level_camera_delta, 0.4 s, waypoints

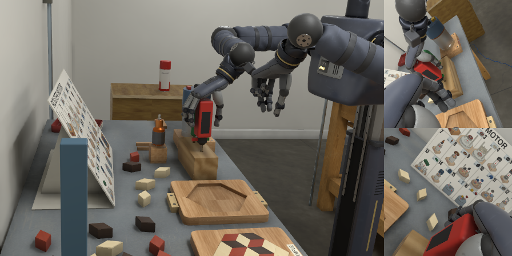R 58 348 1254, -1 100 -4, -95 -2 -31, 61, tips 15 9 125, 20 84 126, 5 84 125, -13 83 122, -28 97 106. L 212 252 1073, 0 100 0, 41 0 -91, 30, tips 15 -25 124, 24 -69 125, 7 -70 125, -10 -40 66, -21 -39 59. Base. Camera 509, 2 28 96, 100 -7 0

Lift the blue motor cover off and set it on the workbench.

R500492500500500500505t500496500i501503500m500503500r500504499l500501500 L500500499500500500499t500500500i499500500m499500501r500500500l500500500 B500500500
